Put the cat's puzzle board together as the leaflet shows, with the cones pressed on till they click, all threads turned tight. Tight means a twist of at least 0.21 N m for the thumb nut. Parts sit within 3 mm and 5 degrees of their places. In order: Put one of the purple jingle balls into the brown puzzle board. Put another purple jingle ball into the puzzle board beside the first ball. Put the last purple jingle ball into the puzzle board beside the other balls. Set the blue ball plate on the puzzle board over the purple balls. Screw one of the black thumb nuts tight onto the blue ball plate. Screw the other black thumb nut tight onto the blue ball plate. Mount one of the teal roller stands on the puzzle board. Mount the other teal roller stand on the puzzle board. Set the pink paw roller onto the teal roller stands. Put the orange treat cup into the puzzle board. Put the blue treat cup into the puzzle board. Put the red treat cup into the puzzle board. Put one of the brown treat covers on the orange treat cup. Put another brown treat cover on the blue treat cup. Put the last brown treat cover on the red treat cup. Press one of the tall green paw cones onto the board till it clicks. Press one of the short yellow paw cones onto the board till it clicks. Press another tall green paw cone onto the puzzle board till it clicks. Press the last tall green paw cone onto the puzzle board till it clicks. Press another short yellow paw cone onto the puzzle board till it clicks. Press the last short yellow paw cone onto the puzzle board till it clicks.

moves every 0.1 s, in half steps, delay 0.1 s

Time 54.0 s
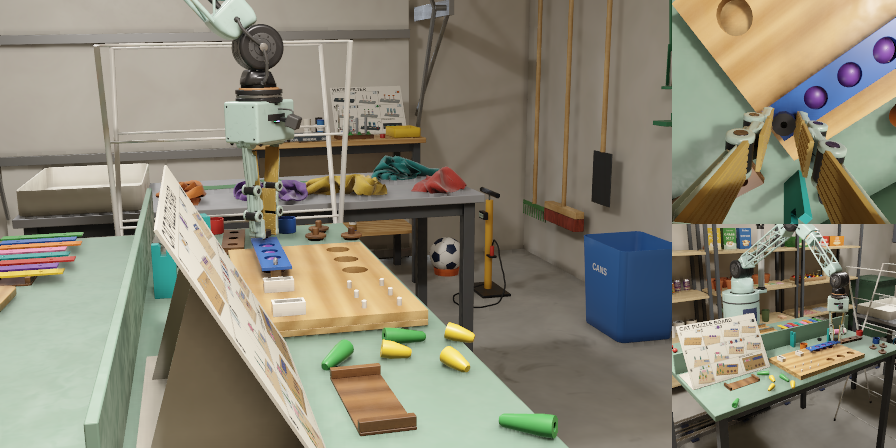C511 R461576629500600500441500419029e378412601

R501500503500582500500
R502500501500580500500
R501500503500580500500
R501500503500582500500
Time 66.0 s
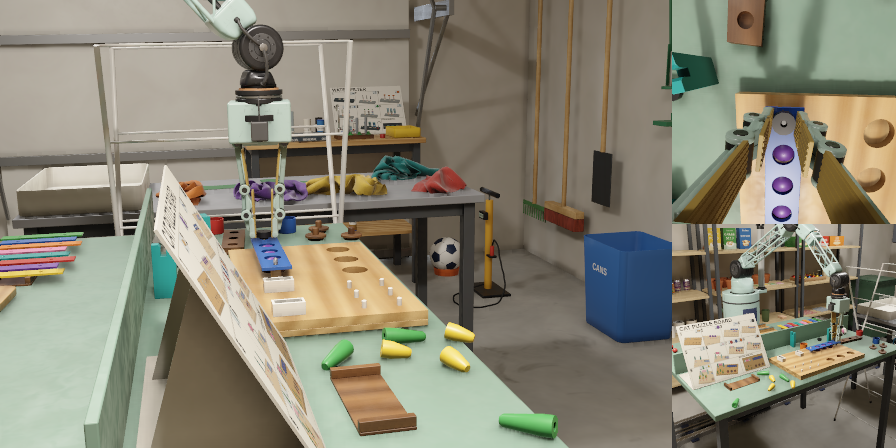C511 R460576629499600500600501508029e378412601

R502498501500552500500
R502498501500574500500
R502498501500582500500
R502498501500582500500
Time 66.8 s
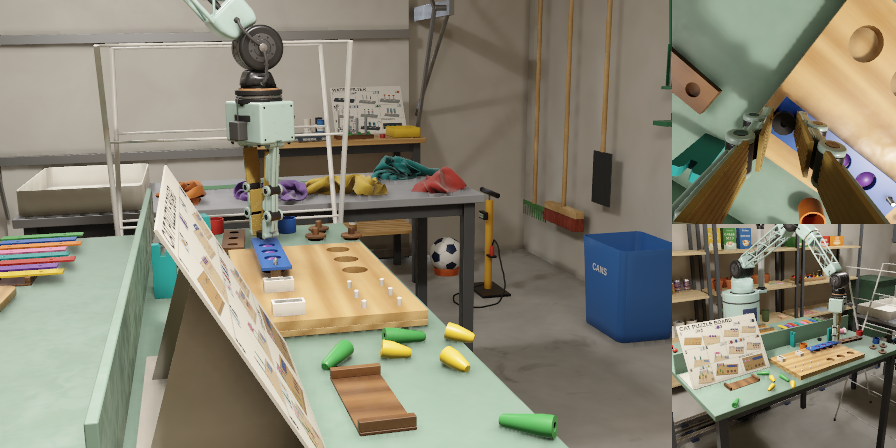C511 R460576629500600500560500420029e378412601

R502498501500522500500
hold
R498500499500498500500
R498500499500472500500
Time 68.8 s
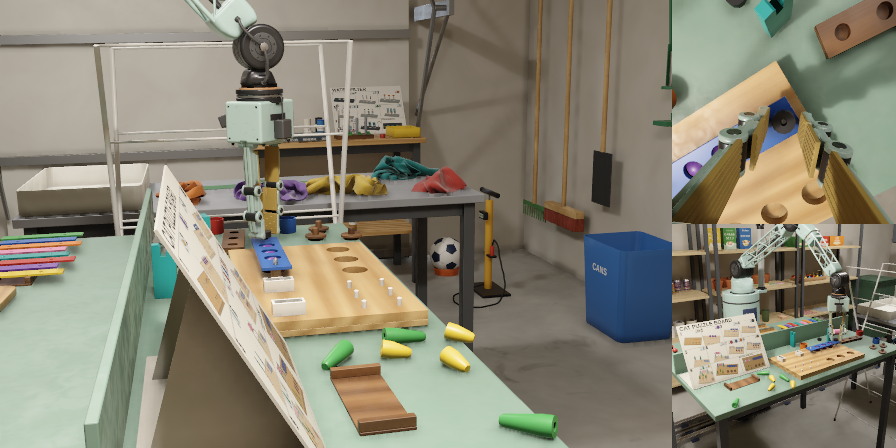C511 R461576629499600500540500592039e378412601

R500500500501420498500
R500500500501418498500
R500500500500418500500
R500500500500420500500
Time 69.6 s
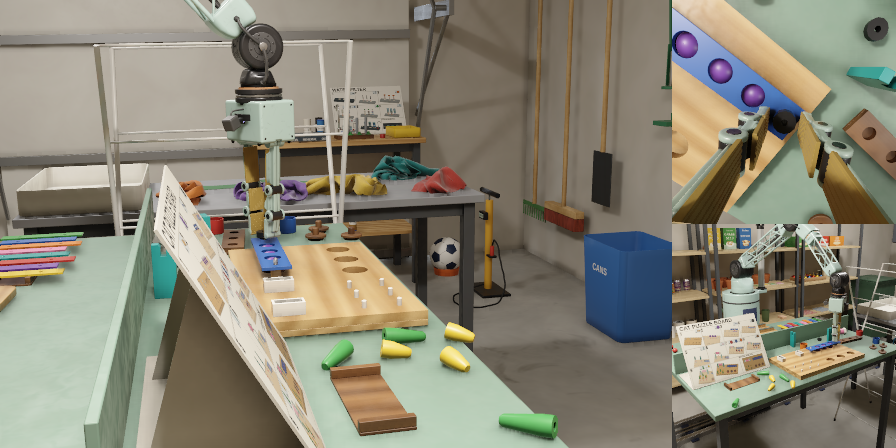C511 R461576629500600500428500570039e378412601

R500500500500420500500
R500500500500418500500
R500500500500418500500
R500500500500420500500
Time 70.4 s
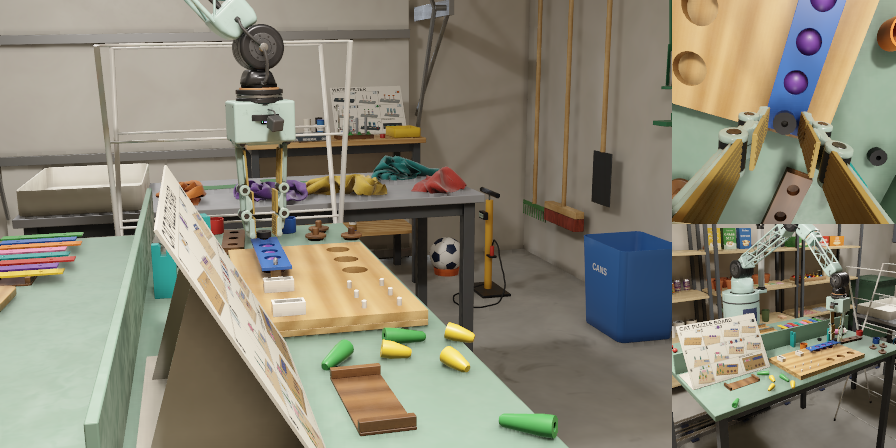C511 R461576629500600500409499458039e378412601

R500500500502418501500
R500500500502420501500
R500500500501420498500
R500500500501434498500
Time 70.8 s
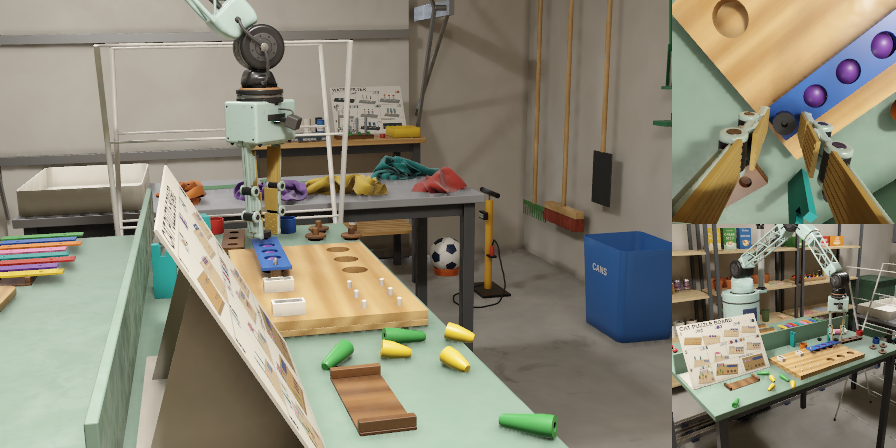C511 R461576629499600500449500414039e378412601

R500498500500466500500
hold
R500500500500500500500
R500500500500500500461
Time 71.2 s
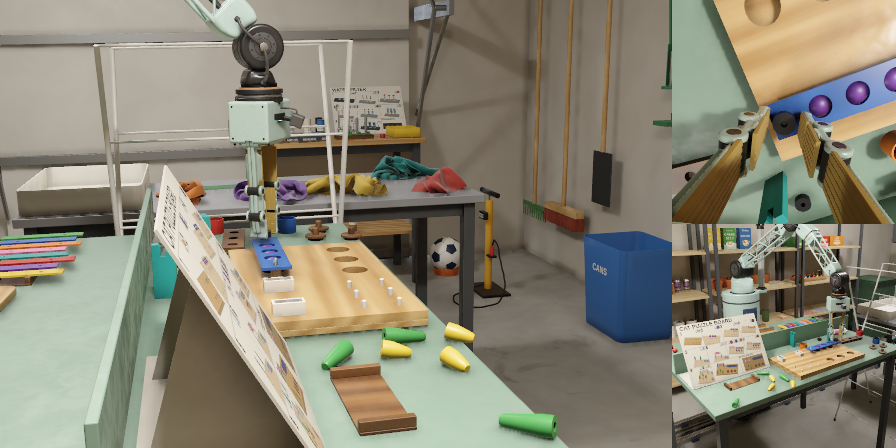C511 R461576629500600500470500405039e378412601

hold
hold
hold
hold
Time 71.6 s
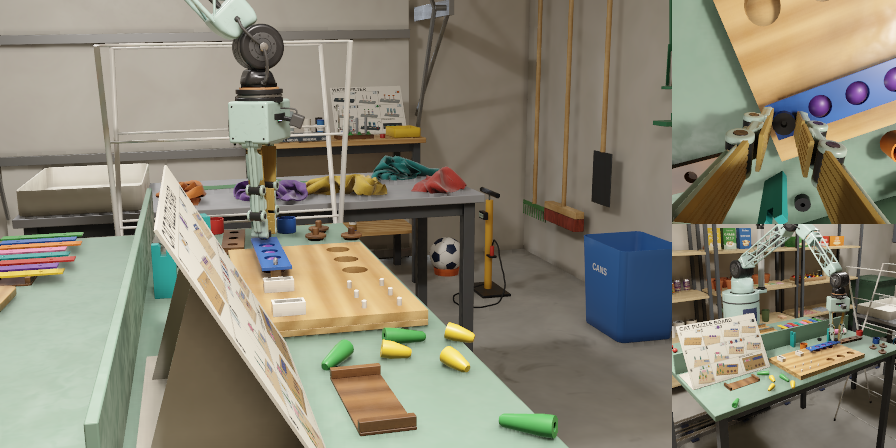C511 R461576629499600500470500405029e378412601

hold
R500500500500516500500
R500500500500548500500
R499500502500572500500
R499500502500580500500
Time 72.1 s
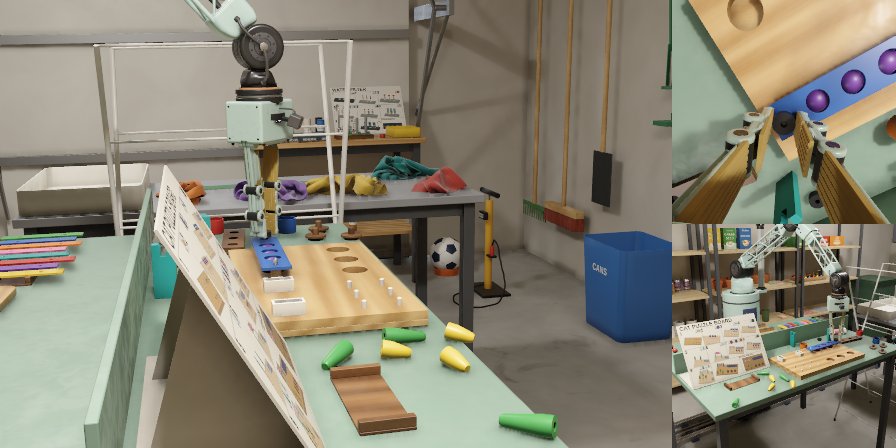C511 R461576629500600500449500414029e378412601

R499500502500582500500
R501500503500582500500
R501500503500582500500
R501500503500582500500
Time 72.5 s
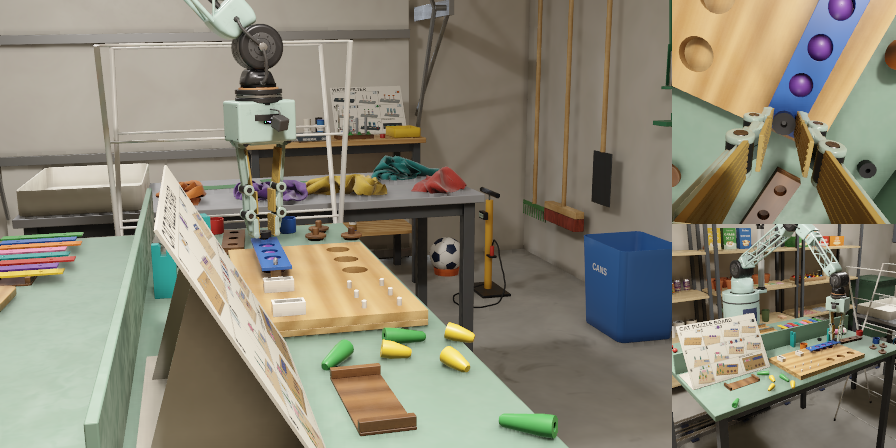C511 R460576629500600500409500458029e378412600

R501500503500580500500
R501500503500580500500
R501500503502580501500
R501500503502582501500
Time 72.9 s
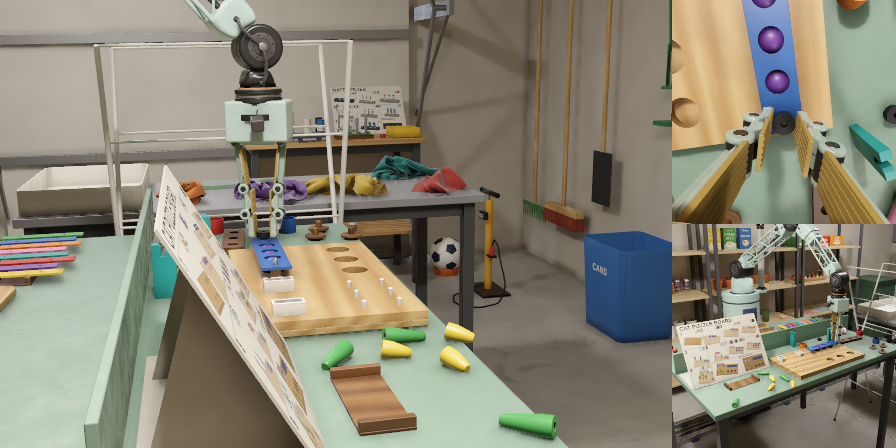C511 R460576629500600500401500516029e378412601

R503500503502582501500
R503500503500582500500
R503500503500582500500
R504500502500582500500
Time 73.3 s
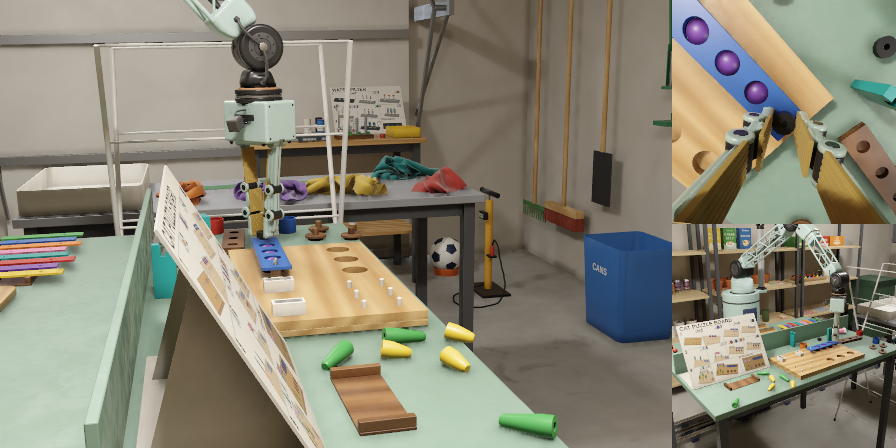C511 R460576629499600500428500570029e378412601

R504500502501580498500
R504500502501582498500
R504500502501582498500
R504500502500582500500
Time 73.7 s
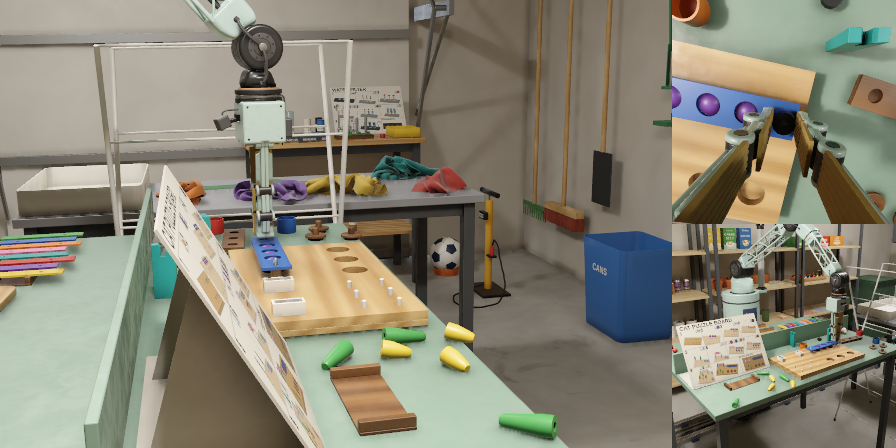C511 R460576629499600500481500598029e378412601

R504500502500582500500
R504500502501582498500
R504500502501580498500
R504500502500580500500
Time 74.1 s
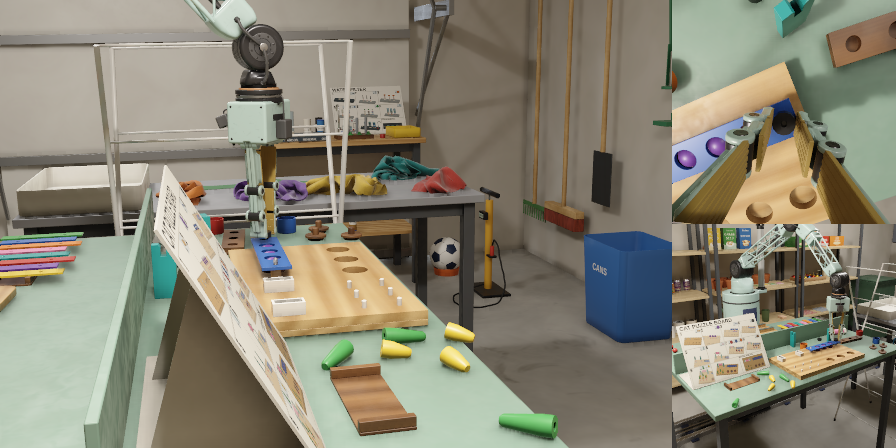C511 R460576629499600500540500592029e378412601

R504500500500582500500
R503500499500582500500
R503500499499582497500
R503498499498582499500
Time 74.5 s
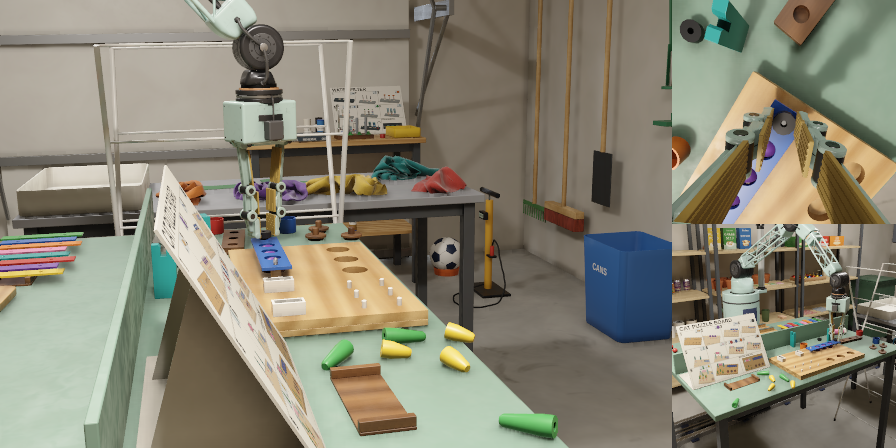C511 R460576629499600501585500553029e378412600

R502498501500582500500
R503498499500580500500
R503498499500582500500
R503498499500582500500
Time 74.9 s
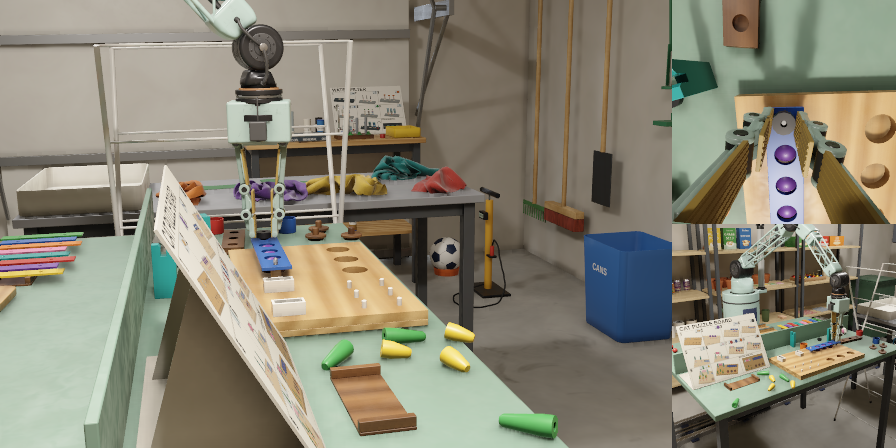C511 R460576629499600500600501496029e378412601

R503498499500582500500
R501498498500580500500
R500498500500580500500
R500498500500582500500
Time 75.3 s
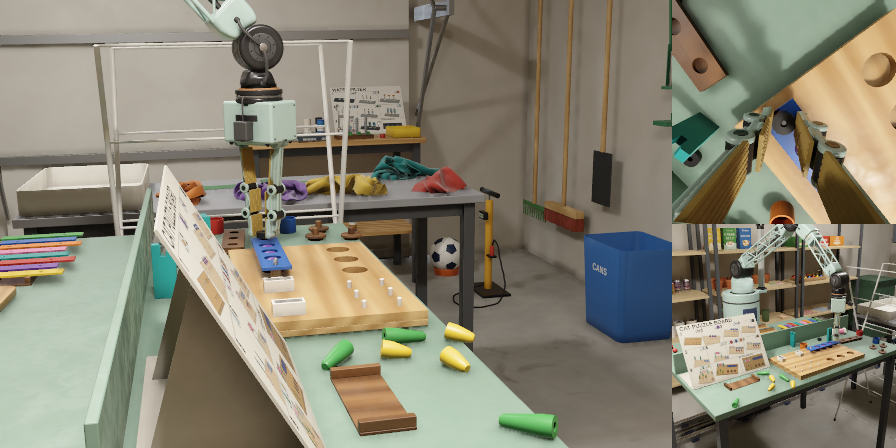C511 R460576629500600500580501440029e378412601

R500498500500576500510
R500498500500548500500
hold
hold
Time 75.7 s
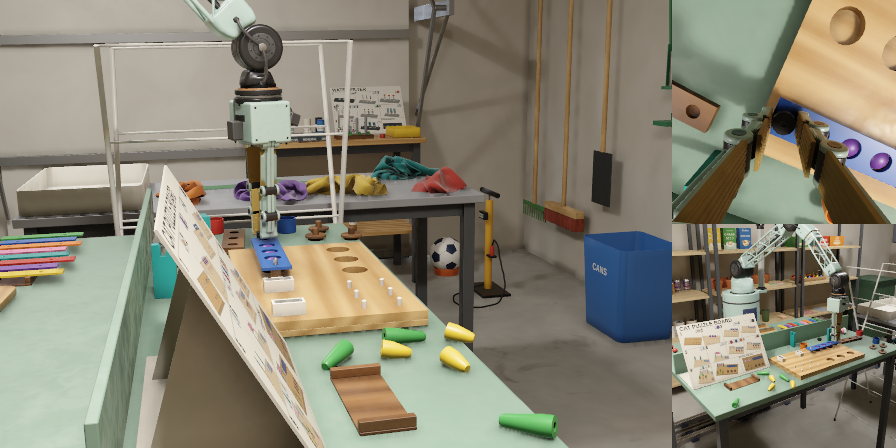C511 R461576629500600501546501411038e378412600

R500502500500494500500
R500502500500466500500
R500500500500436500500
R500500500500420500500
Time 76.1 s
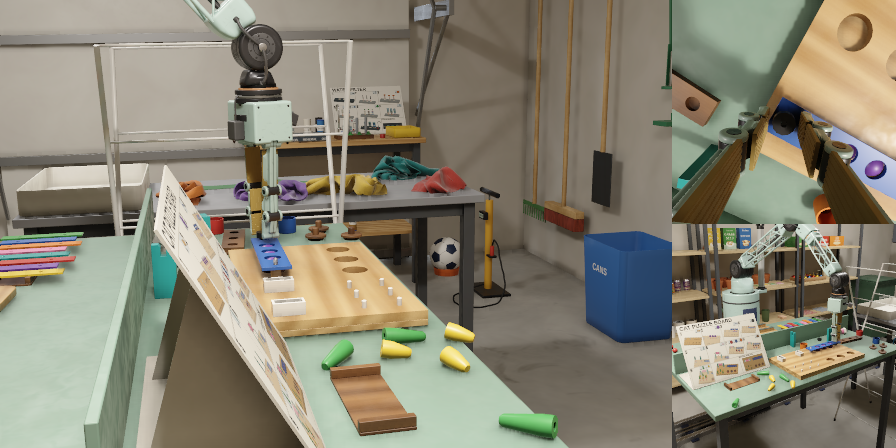C511 R461576629500600501560501420039e378412600

R500500500500418500500
R500500500500420500500
R500500500500446500500
R500500500500478500500
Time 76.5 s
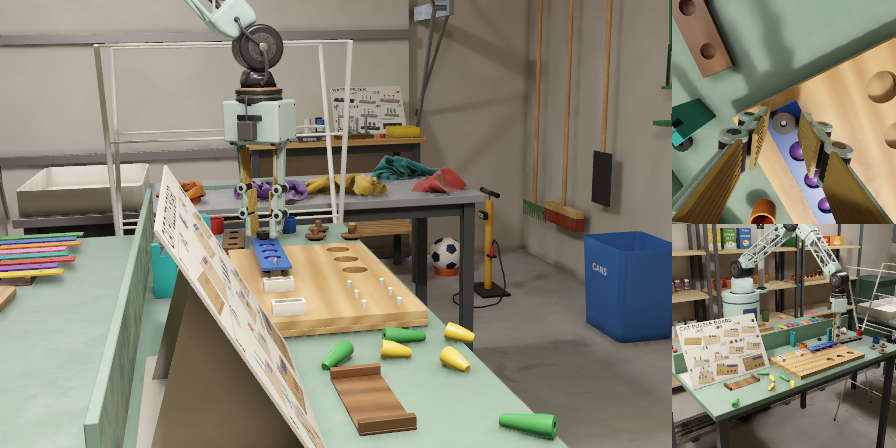C511 R461576629500600500594500466039e378412601

hold
hold
R500500500500468500500
R500500500500434500500
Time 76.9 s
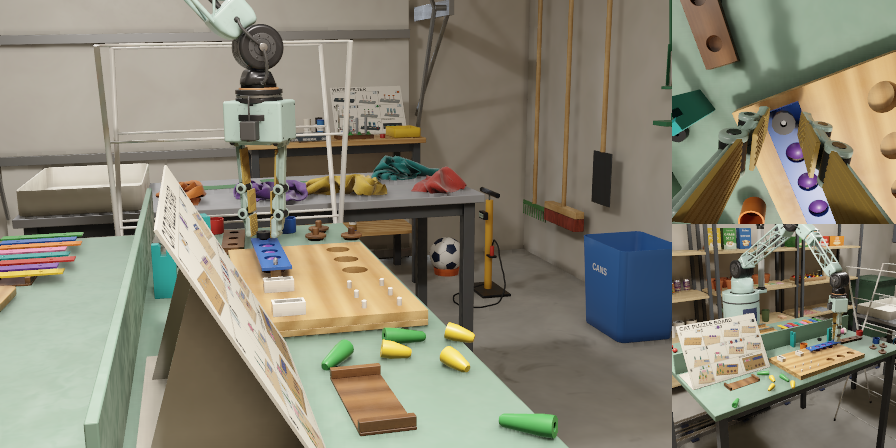C511 R461576629500600500596500472039e378412601

R500500500500418500500
R500500500500418500500
R500500500500418500500
R500500500500420500500
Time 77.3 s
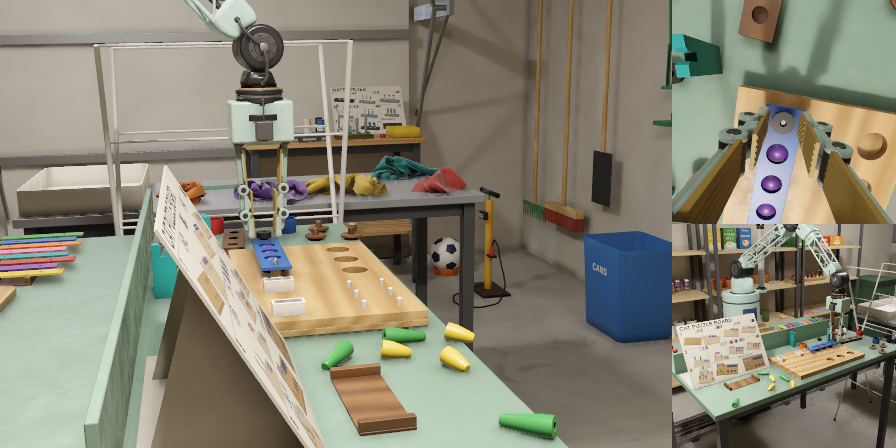C511 R461576629499600500595500531039e378412601

R500500500500420500500
R500500500500420500500
R500500500500418500500
R500500500500418500500
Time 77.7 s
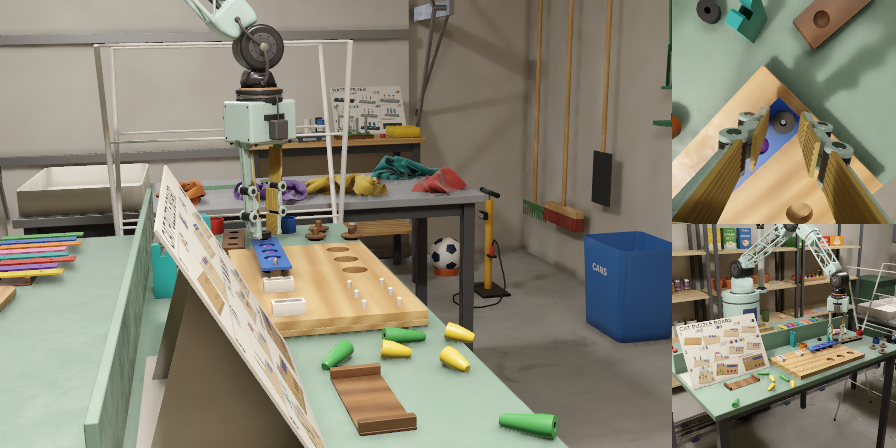C511 R461576629500600500561500579039e378412601

R500500500500418500500
R500500500500420500500
R500500500502420501500
R500500500502420501500
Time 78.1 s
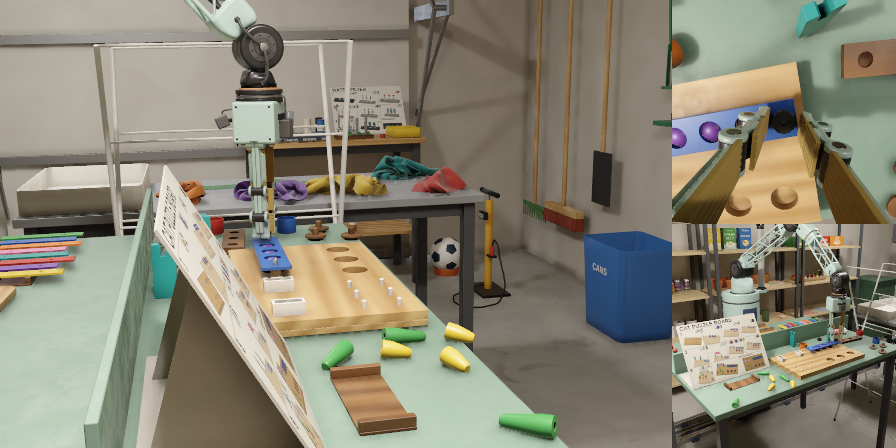C511 R460576629500600500505500600039e378412601

R501500498501418498500
R500500500501420498500
R500498500500420500500
R500500500500418500500
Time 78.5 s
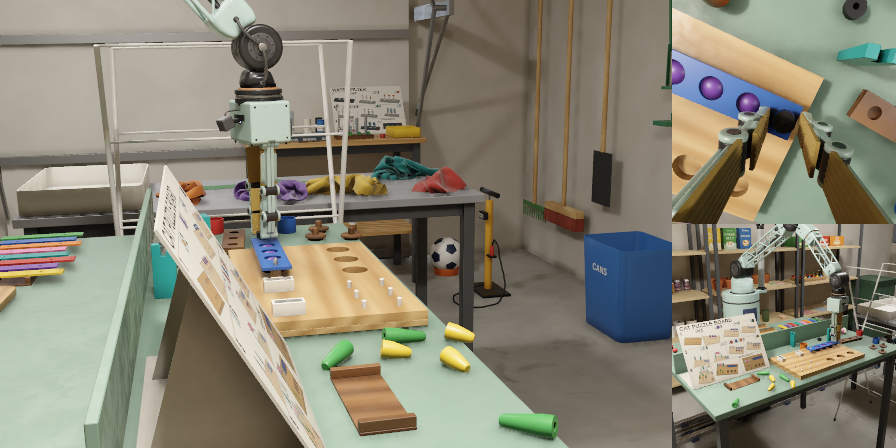C511 R460576629500600501448499585039e378412600

R500500500500418500500
R500500500500418500500
R500500500500420500500
R500500500500420500500
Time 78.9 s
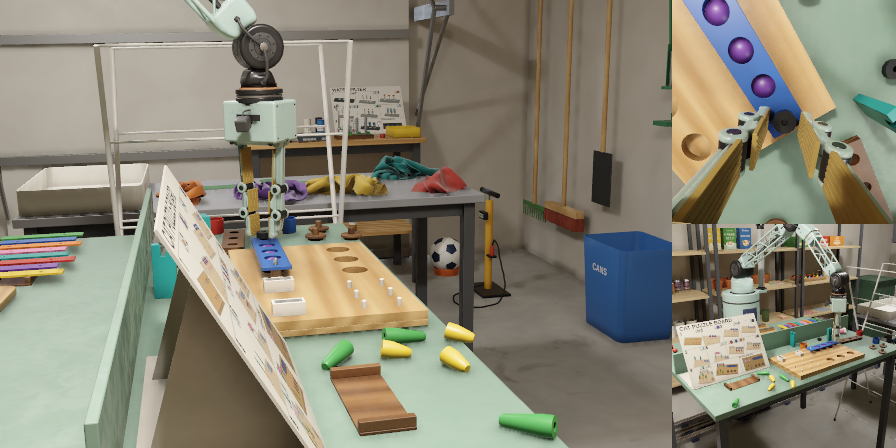C511 R461576629499600500408499540039e378412601

R500500500500420500500
R500500500500418500500
R500500500501418498500
R500500500501424498500
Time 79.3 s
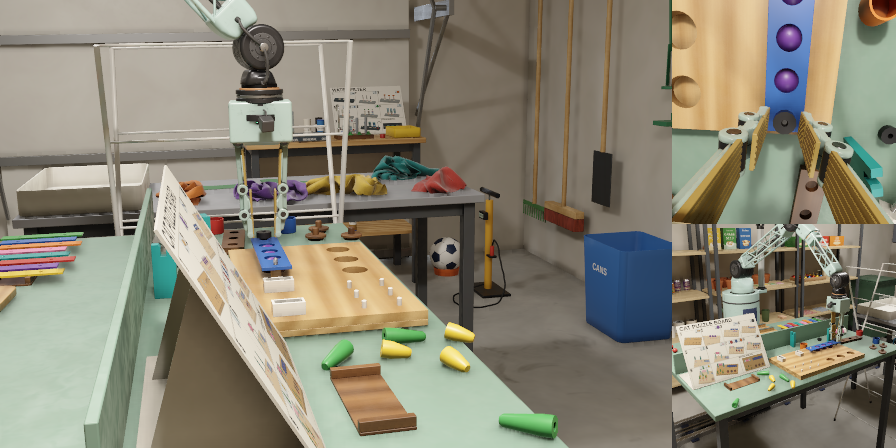C511 R461576629499600500402499481039e378412601

R500500500500454500500
R500500500500484500500
R500500500
R500500500500500500461
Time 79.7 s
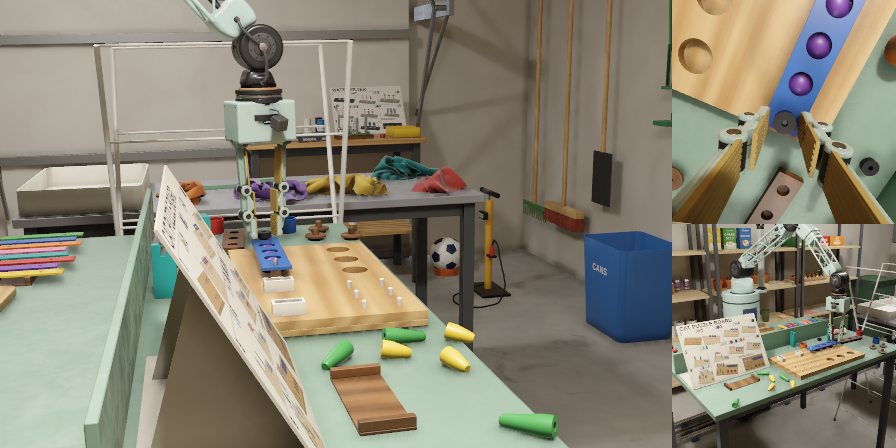C511 R460576629500600500411500454039e378412601

hold
hold
hold
hold
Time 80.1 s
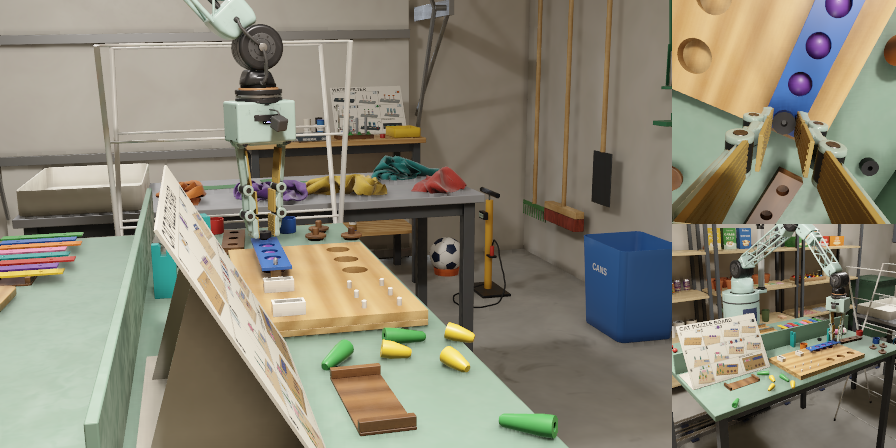C511 R460576629500600501411501454029e378412601

hold
R502498501499506502500
R502498501500534500500
R502498501500564500500
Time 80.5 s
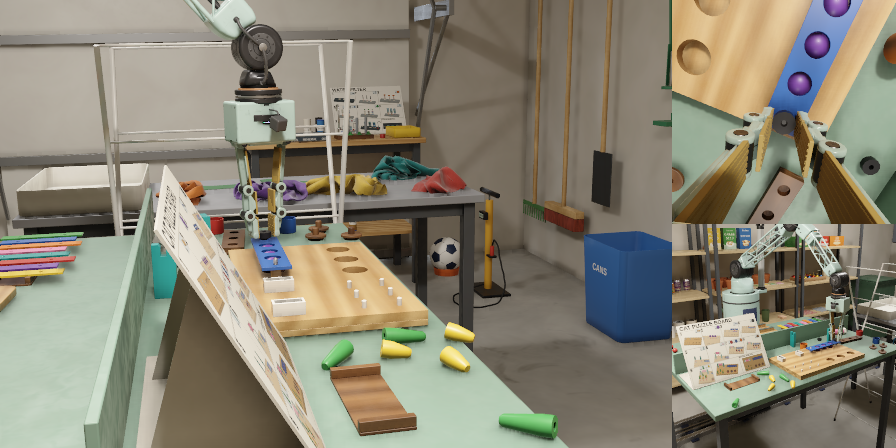C511 R460576629500600500410500457029e378412601

R502498501500580500500
R502498501500582500500
R502498501500582500500
R502498501500582500500
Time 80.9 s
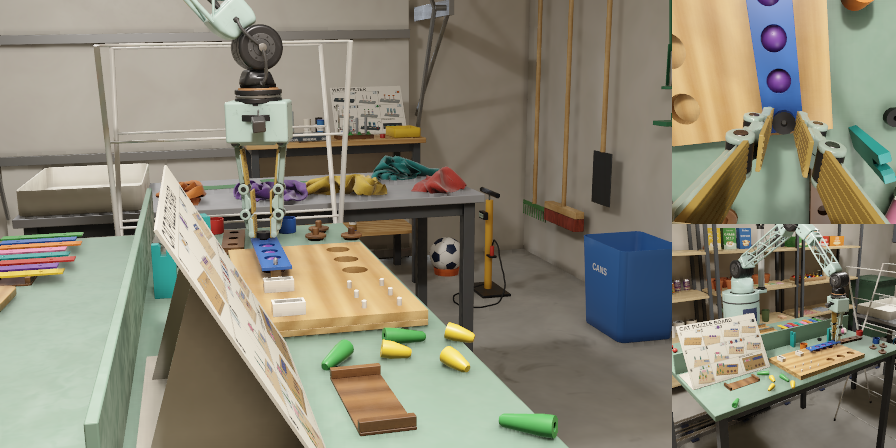C511 R460576629500600500401500513029e378412601

R502498501500582500500
R502498501500582500500
R502498501500582500500
R502498501500582500500
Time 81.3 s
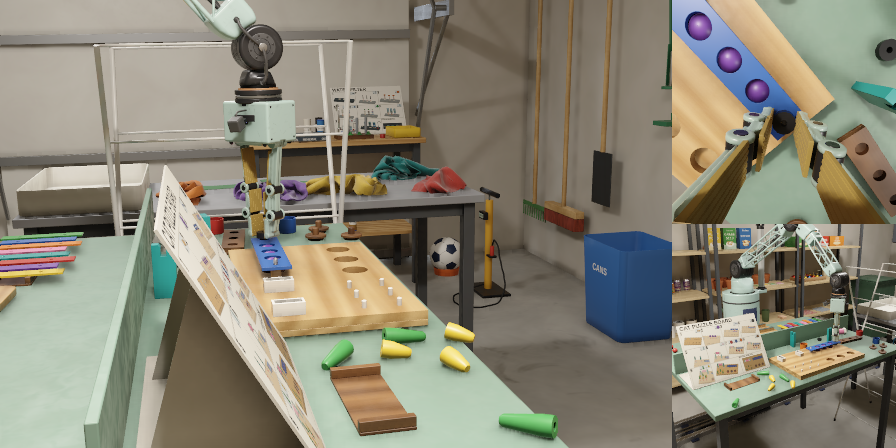C511 R460576629500600500426500567029e378412601

R502498501500582500500
R502498501500582500500
R502498501500582500500
R502498501500582500500
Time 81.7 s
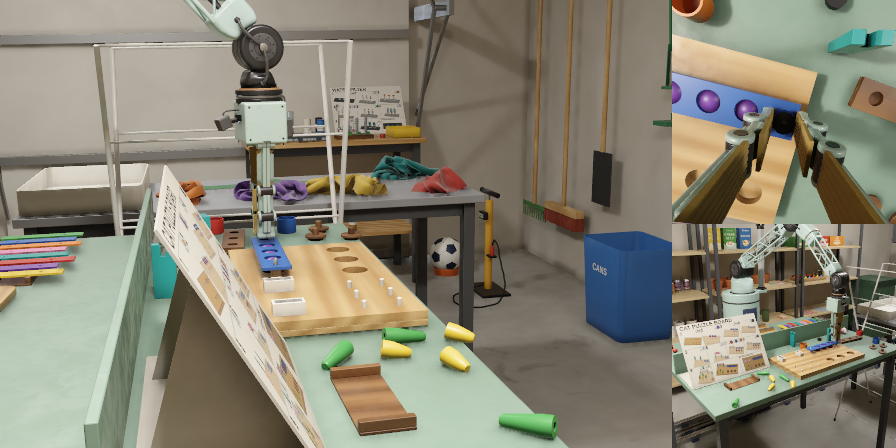C511 R460576629499600500477500597029e378412601

R502498501500582500500
R502498501501582498500
R502498501501582498500
R502498501500582500500
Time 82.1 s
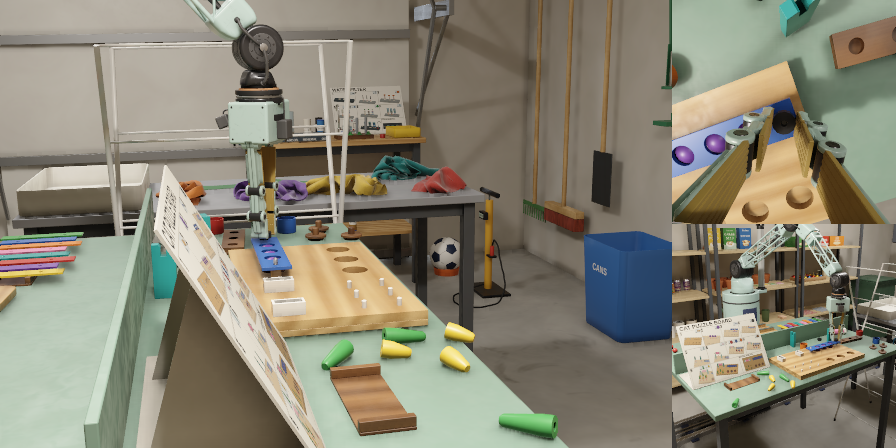C511 R460576629500600500536500593029e378412601

R502498501500582500500
R502498501500582500500
R502498501500582500500
R502498501500582500500
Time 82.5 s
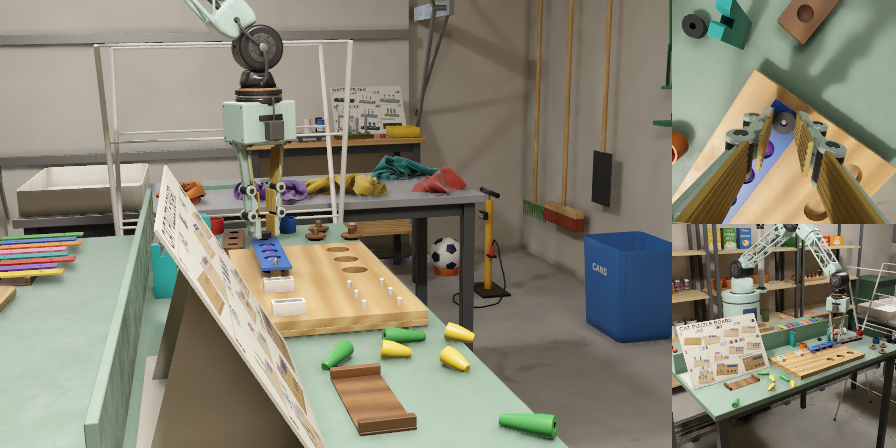C511 R460576629500600500583500556029e378412601

R502498501500582500500
R502498501500582500500
R502498501500576500500
R501498503501548498500
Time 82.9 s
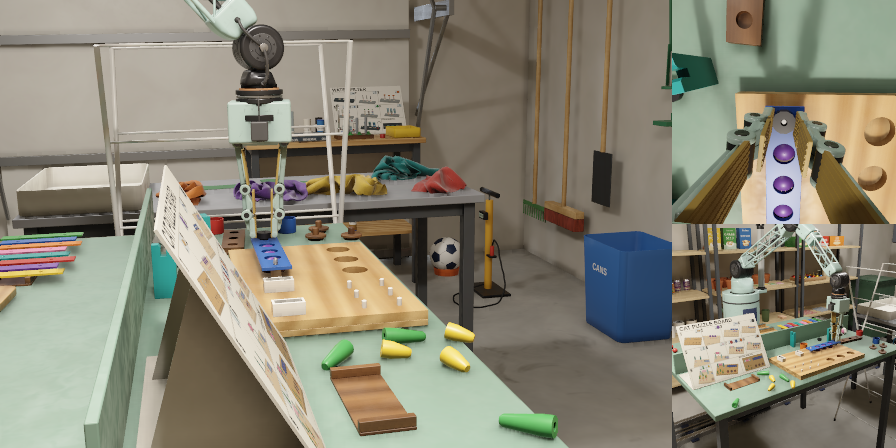C511 R460576629499600500600501500027e378412601

R501498503501520498500
hold
R502498501
R502498501500508500500
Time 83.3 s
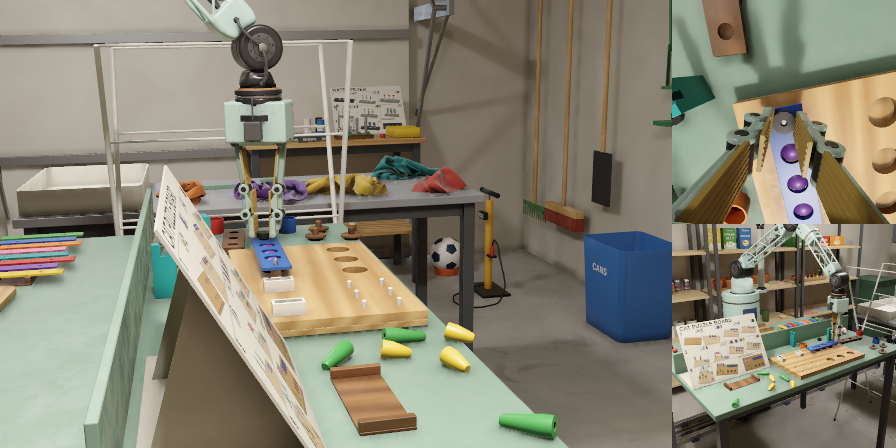C511 R460576629500600500599500486027e378412601

R502498501500536500500
R502498501500568500500
R502498501500564500500
R500498500500534500500
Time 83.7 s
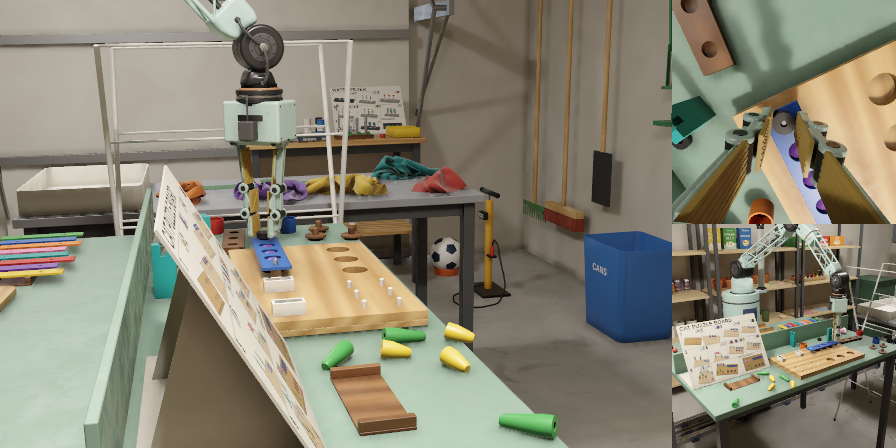C511 R460576629499600500590501457030e378412601

hold
R501498498501502498500
hold
hold
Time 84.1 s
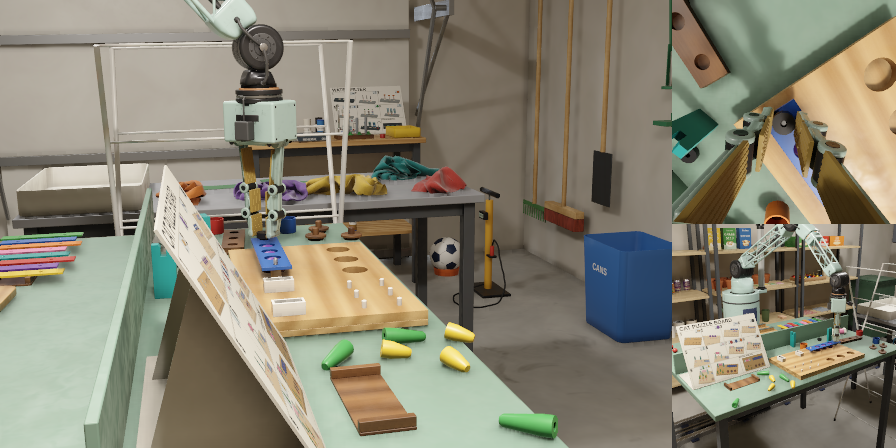C511 R461576629500600501586501449029e378412600

R500498500498500499510
hold
hold
hold
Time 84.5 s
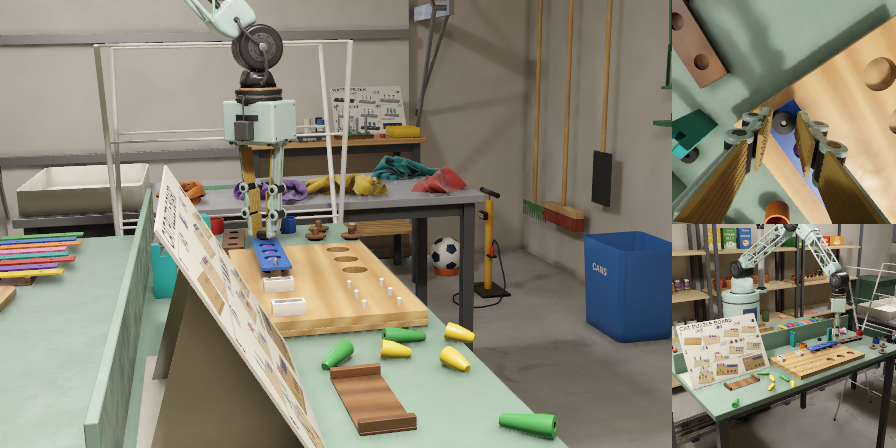C511 R461576629500600500586500449037e378412601

R500502500
R500502500
hold
hold
R499484497
